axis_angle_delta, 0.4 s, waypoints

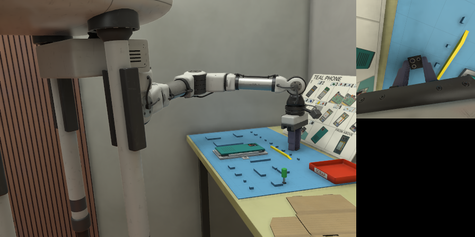R 766 -254 13, 1 0 -100, -100 8 -1, 29. Base. Camera -228 -652 346, 69 69 -20, 70 -72 -6

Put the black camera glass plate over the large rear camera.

position: -2.2 2.9 3.4; rotation: -0.02 0.00 1.00 14.2; gripper: 2.6
base: 0.0 0.0 0.0
